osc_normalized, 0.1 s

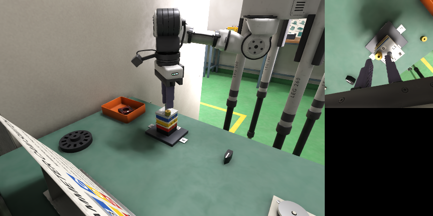R 691 69 140, -1 0 -100, -17 -99 0, 27. Base. Camera 945 510 390, -41 -78 -47, -88 48 -1

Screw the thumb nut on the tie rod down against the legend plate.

[0.000, 0.001, -0.019, -0.002, 0.002, 0.344, 0.52, 0.000, 0.000, 0.000]
